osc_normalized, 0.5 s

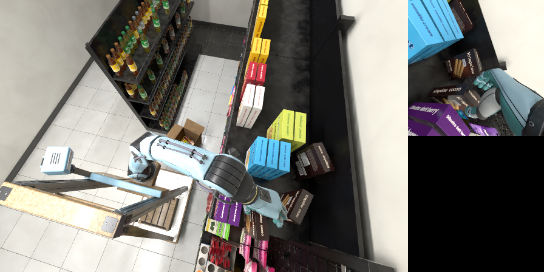R 81 -665 1783, -40 -15 -91, 22 -97 6, 59, tips 15 10 124, 21 84 126, 4 84 125, -12 84 122, -28 87 109. Camera 46 -499 2352, 38 10 -92, 24 -97 -1

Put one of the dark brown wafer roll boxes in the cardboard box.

[-0.034, -0.004, -0.072, 0.033, 0.009, -0.014, -0.23, 0.000, 0.000, 0.000, 0.000, 0.000, 0.000, 0.000, 0.000, 0.000, 0.000, 0.000, 0.000, 0.000, 0.000, 0.000]
